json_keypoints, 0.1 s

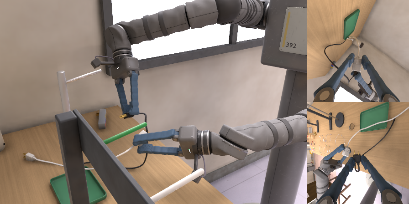R 674 -319 187, 34 48 -81, -4 -85 -53, 20. L 734 -222 141, 45 -88 -17, 44 5 90, 24. Camera 1201 241 575, -68 -60 -42, -66 75 -1
{"right": {"points": [633.7, -377.1, 284.3, 675.1, -302.0, 198.0, 673.4, -336.1, 176.9]}, "left": {"points": [679.8, -117.1, 161.3, 743.3, -221.3, 160.4, 723.7, -223.5, 120.8]}}

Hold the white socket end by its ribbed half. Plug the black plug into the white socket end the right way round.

{"right": {"points": [632.3, -381.4, 279.0, 673.6, -309.6, 191.5, 672.8, -327.0, 179.5]}, "left": {"points": [679.7, -117.7, 161.2, 738.0, -222.4, 149.6, 729.4, -223.3, 131.6]}}
